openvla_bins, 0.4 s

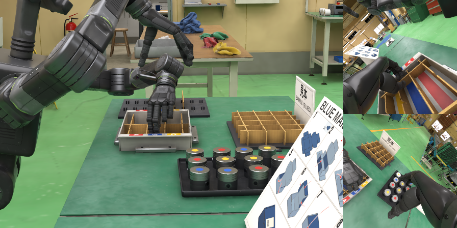R -17 -134 1331, 1 97 26, 98 -6 17, 96, tips 15 -12 123, 21 106 124, 4 106 125, -13 107 122, -28 104 102. L -47 48 1543, -4 100 0, 18 1 98, 13, tips 15 -32 124, 23 -61 125, 6 -59 125, -10 -40 65, -21 -39 60. Base. Camera 486, -2 -97 -26

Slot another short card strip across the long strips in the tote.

128 128 128 128 128 128 255 128 128 128 128 128 128 128 128 128 128 128 128 128 128 128 129 98 128 128 121 127 40 128 128 128 128 128 128 128 129 128 128 128 128 128 128 128 128 128 128
